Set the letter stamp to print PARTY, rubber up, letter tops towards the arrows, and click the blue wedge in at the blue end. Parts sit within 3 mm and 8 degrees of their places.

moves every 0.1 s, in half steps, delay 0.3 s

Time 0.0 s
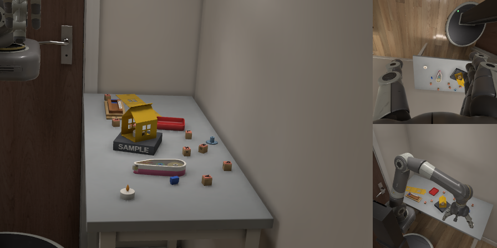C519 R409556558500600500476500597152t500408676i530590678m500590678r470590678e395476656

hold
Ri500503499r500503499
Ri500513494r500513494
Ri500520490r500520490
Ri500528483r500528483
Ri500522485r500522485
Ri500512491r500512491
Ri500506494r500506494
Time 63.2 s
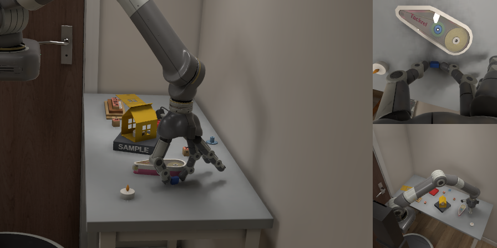C519 R503649578500600500584500554026t500474675i530624658m500523678r470625657e437521624

Rt500501499m500498499
R500496500t500504499i500498502m500494498r500501499
R500482500t500507497i500494505m500489495r500498502
R497462503t500509497i500493506m500486495r500493505
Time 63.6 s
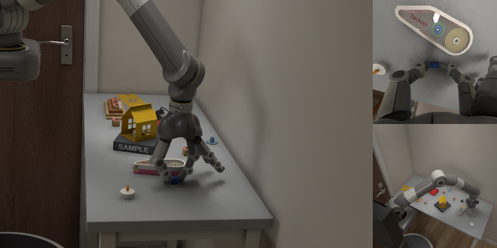C519 R503649578500600500584500554020t500477676i530624657m500520679r470623659e437521624

R488440527i500492506r500491507
R478426554i500492506r500492506
R470430579501502502500i500492506m500487495r500496503
R462444596i500492505r500499501
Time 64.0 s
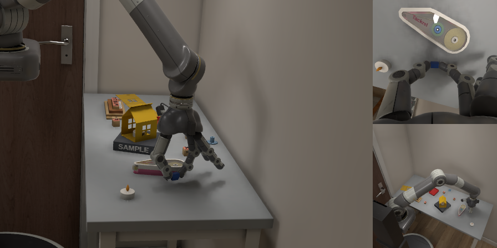C519 R502644579500600500584500554017t500478676i530620661m500519678r470619662e436518625

R459452604501502502500i500492505
R457454605501504502500i500492505
R458456607i500492505r500499500
R458456607503502503500i500492504
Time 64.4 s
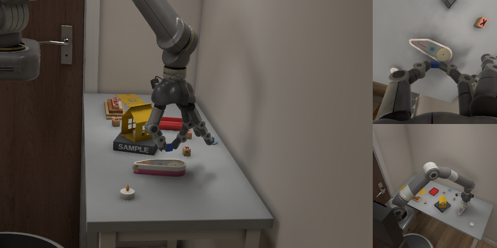C519 R496630594500600500585500553017t500478676i530610668m500518678r470608670e428502635

R458456607503502503500i500493503r500499501
R456458608503502503500i500495502r500495503
R457464609i500496502
R460472610503500503500r500498501
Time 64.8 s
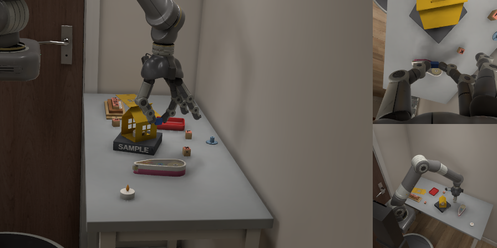C519 R487620618500600500586500551017t500478676i530601674m500518678r470607670e417488649

R459492613r500498501
R457512614502504504500
R458524611501508502500
R458528611501512502500r500498501
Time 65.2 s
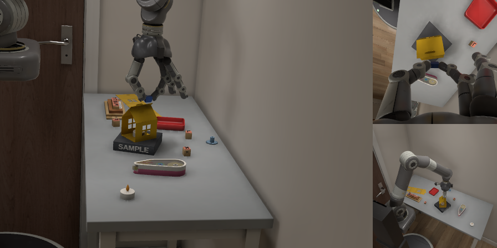C519 R478612642500600502586499551017t500478676i530595676m500518678r470603673e404479659

R458528611501512502500
R458530611500512500500
R459530609500514500500r500498501
R456530608500514500500
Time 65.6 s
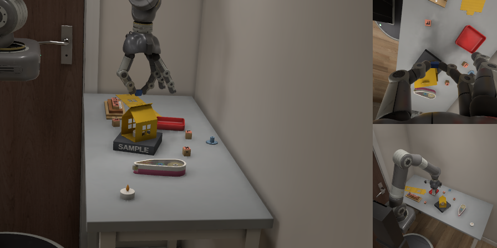C519 R468616667499600502589500545017t500478676i530594676m500518678r470602673e399477667

R457530609500512500500
R457530609502512499500
R459528609501514497500
R459528609499514498500
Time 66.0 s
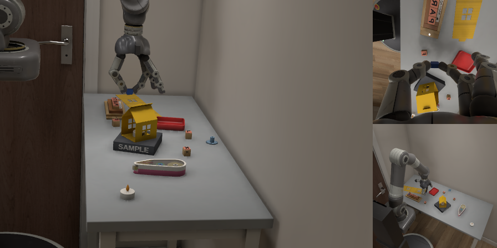C519 R459623691499600501593501536017t500478676i530594677m500518678r470600674e399477675

R458528607500514500500
R461530599500512500500
R468532580502510499500
R476532559502508499500
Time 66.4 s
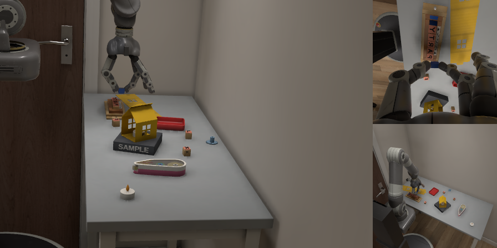C519 R450629715500600500597500526017t500478676i530594677m500518678r470600675e401479687

R489526534
R497520512
R499514503
R500506500
